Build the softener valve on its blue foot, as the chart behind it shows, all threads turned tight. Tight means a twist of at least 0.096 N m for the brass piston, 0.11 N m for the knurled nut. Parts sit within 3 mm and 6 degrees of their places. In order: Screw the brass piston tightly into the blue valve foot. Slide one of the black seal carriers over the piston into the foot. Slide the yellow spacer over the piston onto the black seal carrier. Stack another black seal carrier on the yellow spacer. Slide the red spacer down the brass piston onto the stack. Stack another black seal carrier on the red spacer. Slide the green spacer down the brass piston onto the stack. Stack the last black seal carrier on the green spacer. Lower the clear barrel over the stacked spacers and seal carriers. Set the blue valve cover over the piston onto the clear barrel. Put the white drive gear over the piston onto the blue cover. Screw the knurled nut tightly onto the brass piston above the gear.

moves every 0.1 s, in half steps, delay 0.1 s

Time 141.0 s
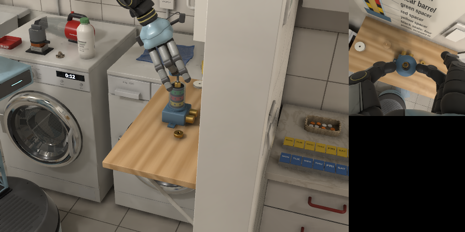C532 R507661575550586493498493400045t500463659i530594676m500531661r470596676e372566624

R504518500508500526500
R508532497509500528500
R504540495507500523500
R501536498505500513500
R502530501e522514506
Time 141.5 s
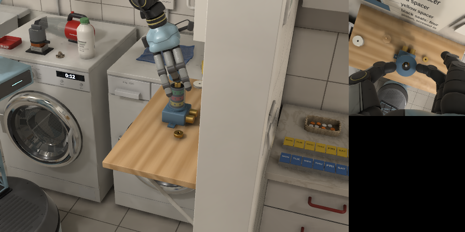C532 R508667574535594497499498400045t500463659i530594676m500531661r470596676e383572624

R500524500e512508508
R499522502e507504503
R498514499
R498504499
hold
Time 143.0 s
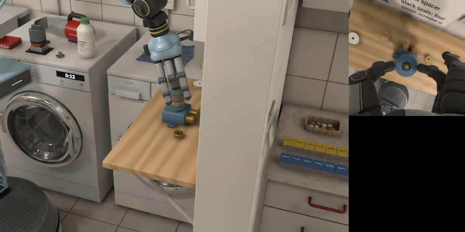C532 R508673574533594498499499400059t500457667i530601673m500539666r470602673e386574624

Rt500500501i500519488m500501502r500516489
Rt500501499i500514490r500513490
Rt500502497i500508493r500510492
Rt500502497i500505496m500499500r500507494
R500498500i500503497
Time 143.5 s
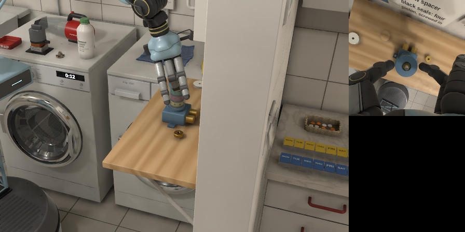C532 R508673574533594498499499400060t500457668i530621660m500540668r470622659e386574624

R500486500
R500466504498500499500r500501499
R506444520496500500500
R512428545492500498500
R519434571488500497500
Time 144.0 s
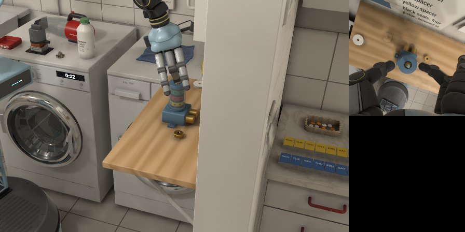C532 R509664577533594496499497400058t500458665i530625657m500540668r470624657e384573625

R525452592486500496500
R532480601489498495500
R536506606494498495500
R534528602495498496500
R532542597498498495500
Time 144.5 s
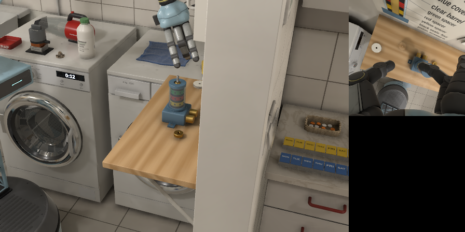C532 R516658601537592489499488401058t500458666i530625657m500540668r470624657e381572638

R532556592500496496500
R531566583504496495500
R530576576506496496500
R530582572507496494500
R526588561506496496500e533534524
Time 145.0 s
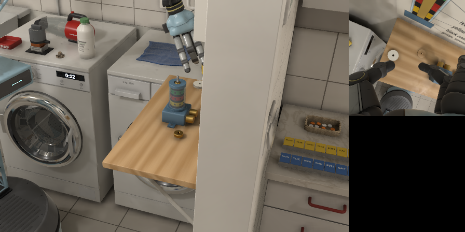C532 R525676625541591492502490400058t500458666i530625657m500540668r470624657e388580648

R522594552506498496500
R518590537506498496500
R510576520
R506548507
R501524503
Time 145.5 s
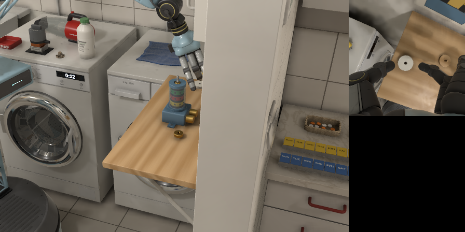C532 R529695633542591496503494400058t500458666i530625657m500540668r470624657e395586652

hold
hold
hold
R500510500
R501522498
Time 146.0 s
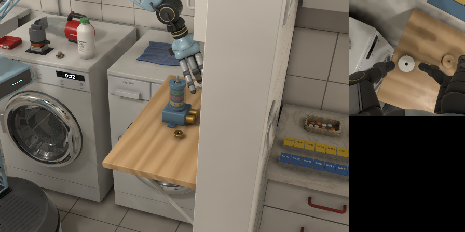C532 R529697634543590496503494400058t500458666i530625657m500540668r470624657e396587652

R503528499
R503524499
R500516500
R498512499
hold
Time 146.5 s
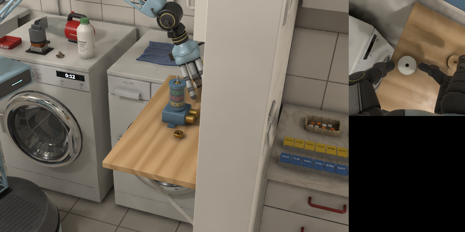C532 R530703634543590496503494400058t500458665i530625657m500540668r470624657e398590652

R499504497
hold
hold
R498512499t500502498m500498497
R498518499t500505493m500495493
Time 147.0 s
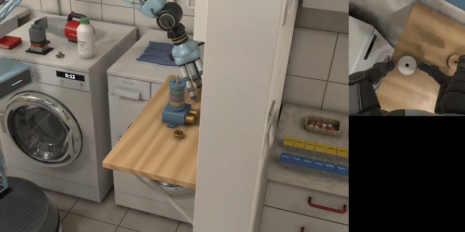C532 R530703634543590496503495400058t500458665i530625657m500540668r470624657e398589651

R499518497m500495493
Rm500496496
Rt500502498m500496498
R500502500m500496500
R500498500t500502501m500495500
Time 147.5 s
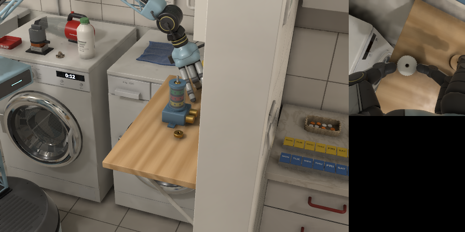C532 R529705634542590496503494400046t500464657i530625657m500532660r470624657e399590651

Rt500503501m500495500
R500496500t500499502m500499499
R500496500t500502501i500498502m500495498r500498502
R500496500t500502500i500494505r500495504
R500494500t500503499i500493506r500494505
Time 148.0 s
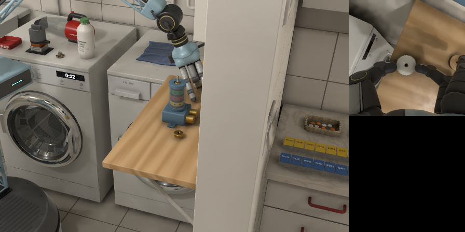C532 R530705634543590496503494400041t500464659i530624658m500529660r470624658e398590652

R500488500t500503498i500493505r500493506
R498480499t500503498i500494505m500496499r500494504
R498462495t500504498i500494504m500495499r500493505
R498442490i500494504m500494498r500494504
R495420478500502500500t500507498i500494504m500491497r500495504
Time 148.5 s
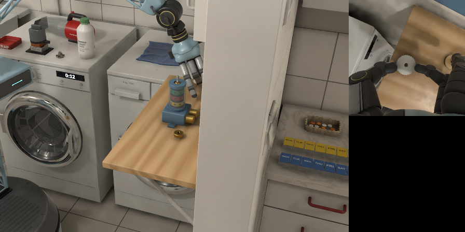C532 R529699633543590496503494400040t500465658i530613666m500528660r470613666e397588651

R489406466498504499500t500506498i500492505r500493505
R486400454496504500500i500492505m500492498r500492505
R485404448494502499500t500505498i500492505r500492505
R483410439496502500500t500506498i500492504m500491497r500493504
R478414430496504500500t500505498i500493503m500492497r500494503
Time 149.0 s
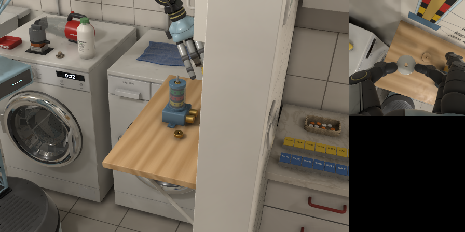C532 R527675623543590492501491400040t500466658i530602673m500528661r470603673e389580648

R475422422496504500500i500495502
R471432420496504498500i500497502r500496502e471474477
R467442411498504499500i500498501r500496502
R462452407500504500500
R461468400502504501500
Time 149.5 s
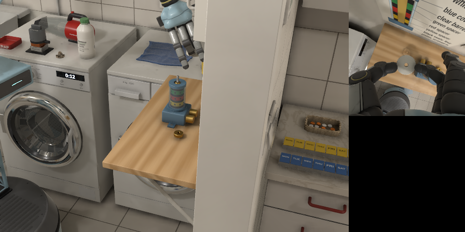C532 R519657602544589489498489401040t500466658i530595676m500528661r470596676e381573641

R458484398504504502500
R456506402505502503500
R457524409508502502500
R469538434506502501500
R480542462504502502500
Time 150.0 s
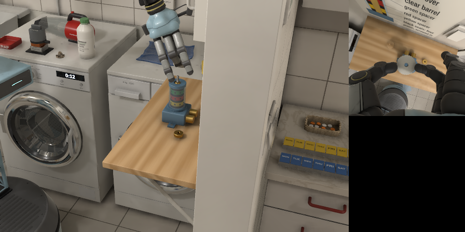C532 R509657578543590492495493400040t500466658i530595676m500528661r470595676e376568629

R491528487
hold
R500500500
hold
hold
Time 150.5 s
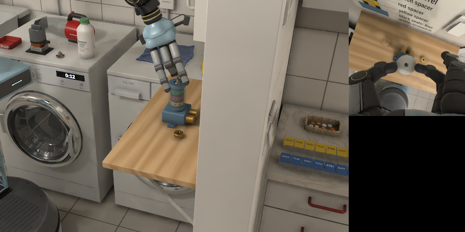C532 R507662575542590493495494400040t500466658i530595676m500528661r470595676e377568626

hold
R498504499
R497510501
R497512501
R500508500
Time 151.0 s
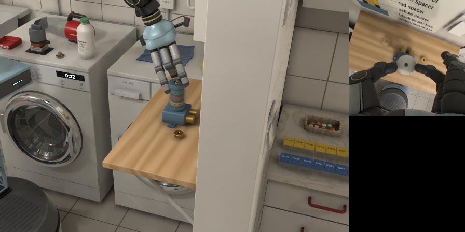C532 R507664575542590492495494400040t500466658i530595676m500528661r470595676e377568626

R500506500
R500510500
R498520499
R500528500
R500526500
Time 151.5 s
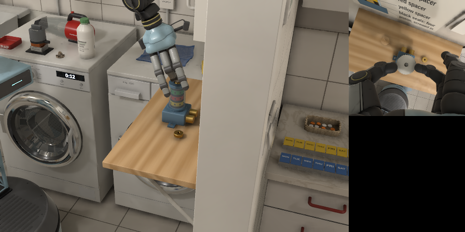C532 R507667575542590492495494400040t500466658i530595676m500528661r470595676e378569626

R500518500
hold
Rt500505498
Rt500506498m500490496
Rt500507498m500488496
Rt500506498m500491496
Rt500502499m500497499
Rt500499500m500501500
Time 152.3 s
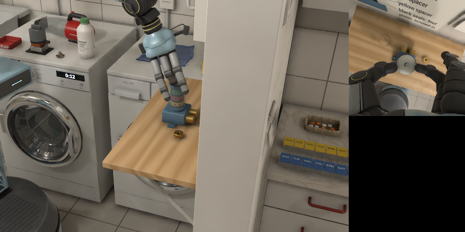C532 R507670575542590492495494400040t500466657i530595676m500529661r470595676e379570626

R500502500
Rt500498500m500501500
Rt500498500m500502500
Rt500496501m500504500
Rt500495504i500510495m500507501r500510495
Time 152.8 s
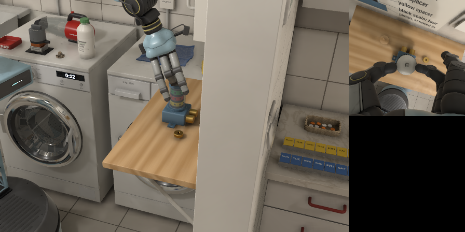C532 R507670575542590492495494400043t500464657i530595676m500531661r470595676e379570626

Rt500497503i500519489m500505501r500517491
Rt500500501i500520488r500521487
Ri500518488r500518487
Ri500511492r500512490
R498496499500498500500i500508494r500508493
